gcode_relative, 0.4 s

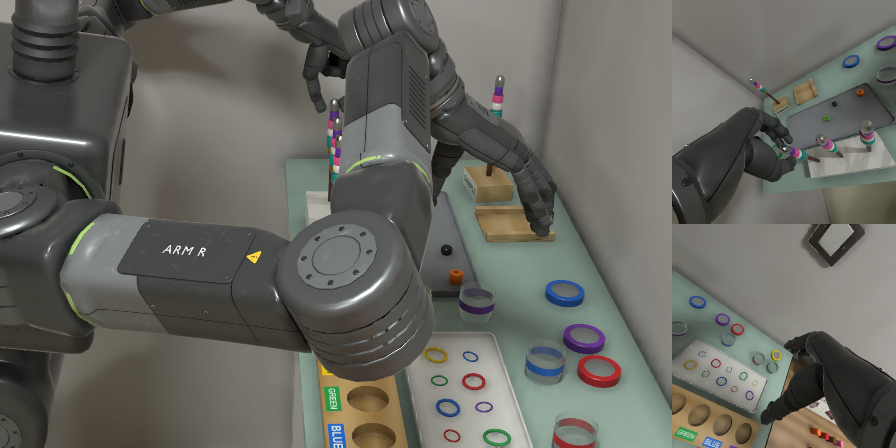R 470 -98 1055, 0 0 -100, 100 0 0, 96, tips 15 -12 123, 21 106 124, 4 106 125, -13 107 122, -28 104 102. L 364 405 962, 0 0 -100, -97 -25 0, 19, tips 16 -30 124, 24 -63 125, 6 -64 126, -10 -40 63, -22 -39 57. Base. Camera 235 -1071 1584, 8 87 -48, 100 -7 4

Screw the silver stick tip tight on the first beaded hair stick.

T1 G91 G1 X0.5 Y-0.3 Z-0.3
T2 G91 G1 X1.5 Y-1.3 Z-0.7 A0.3 B-0.1 C41.7 S11.4
T2 M100 (thumb) -0.2 -3.8 0.0
T2 M100 (index) 0.0 5.0 0.1
T2 M100 (middle) 0.0 5.1 0.0
T2 M100 (ring) 0.0 -0.1 2.2
T2 M100 (little) -0.1 0.1 2.2
